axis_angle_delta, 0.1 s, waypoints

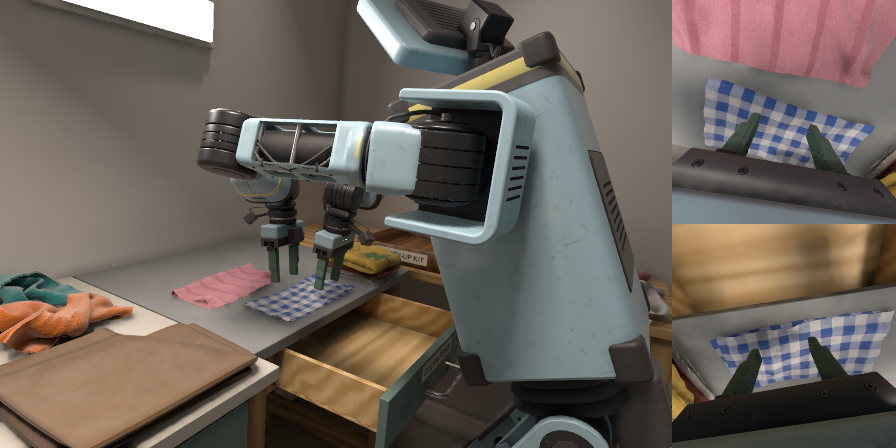R 394 6 871, 14 0 -99, -12 99 -2, 65. L 491 45 871, -11 0 -99, 12 -99 -1, 65. Base. Camera -157 792 1192, 55 -81 -19, -82 -57 7

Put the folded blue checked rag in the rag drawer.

right position: 0.0 0.5 -0.4; rotation: 0.26 -0.14 -0.96 1.9
left position: -0.2 -0.4 -0.3; rotation: -0.12 0.04 -0.99 1.8
base: 0.0 0.0 0.0
